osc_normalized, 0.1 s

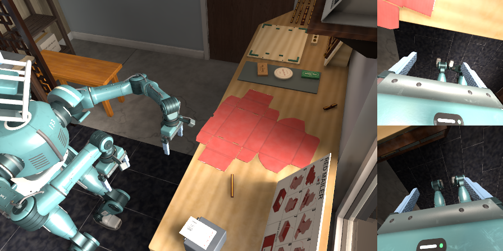R 415 34 182, 0 0 -100, 0 -100 0, 110. L 511 297 134, -3 -8 -100, 2 -100 8, 110. Base. Camera 1046 -389 1145, -37 58 -73, 89 45 -10

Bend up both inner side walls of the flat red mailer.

[0.000, 0.000, 0.000, 0.000, 0.000, 0.000, -1.00, 0.019, -0.013, 0.020, 0.023, -0.006, -0.007, -1.00, 0.000, 0.000, 0.000]
